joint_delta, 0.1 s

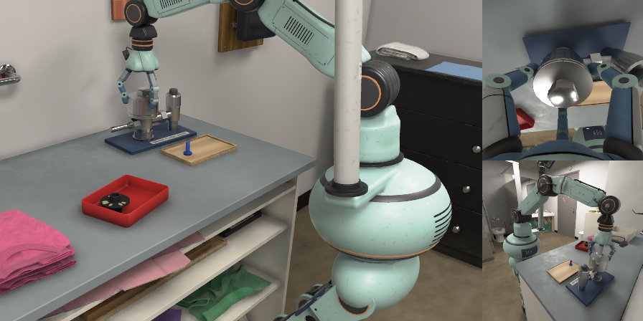R joints -11 46 58 -2 68 142, 620 117 136, -1 0 -100, -65 -76 0, 83, tips 0 -49 147, 43 25 147, -43 25 147. Torso joints 268. Base. Camera -522 1158 607, 55 -74 -39, -79 -61 7

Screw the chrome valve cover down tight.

R500500500502500720485t500508499i489494498m512494499 B500500500
